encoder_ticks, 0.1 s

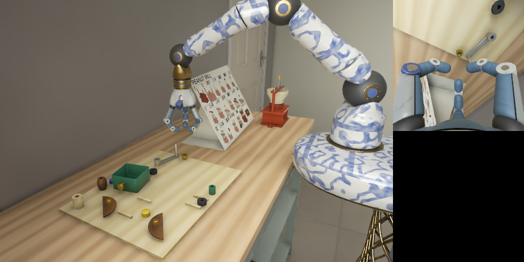R joints -24 42 -9 79 7 60 19, 579 170 124, 0 -1 -100, 100 -9 0, 33, tips 0 -24 132, 21 12 132, -21 12 133. Torso joints 582. Base. Camera 79 968 475, 46 -81 -35, -87 -49 -2
1773,2526,1940,2949,2127,2728,2262,33,0,-24,132,21,12,132,-21,12,133,582,0,0,2048

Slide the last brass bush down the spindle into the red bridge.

1780,2562,1948,2966,2135,2669,2253,33,0,-25,132,21,12,132,-21,13,132,582,0,0,2048
